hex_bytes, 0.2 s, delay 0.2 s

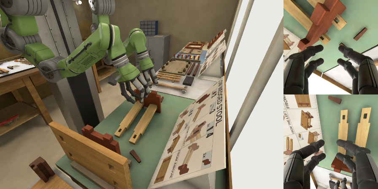R -23 287 443, 37 93 -9, -80 36 48, 26, tips 19 -21 146, 18 21 147, -18 21 147, -18 -21 147. L 47 329 655, 29 95 -15, -16 20 97, 34, tips 19 25 146, 18 -25 146, -18 -25 147, -18 25 147. Base. Camera 485, -2 52 85, 100 4 0

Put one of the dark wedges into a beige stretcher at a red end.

800800800800800800CA28008008008008008008008008008008008007578788C776580165DBA5800800800800800800800800800800800800800800800
